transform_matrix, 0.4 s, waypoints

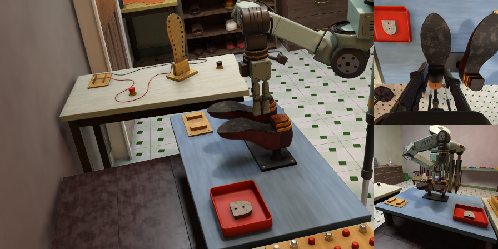R 520 286 203, 1 0 -100, 33 -94 0, 34. Base. Camera 474 1364 757, 21 -85 -48, -98 -16 -13
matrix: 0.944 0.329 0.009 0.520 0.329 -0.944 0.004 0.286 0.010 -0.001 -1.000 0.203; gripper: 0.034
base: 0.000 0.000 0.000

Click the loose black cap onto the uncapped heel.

matrix: 0.944 0.329 -0.005 0.471 0.329 -0.944 0.001 0.269 -0.004 -0.002 -1.000 0.183; gripper: 0.000
base: -0.001 -0.001 0.000
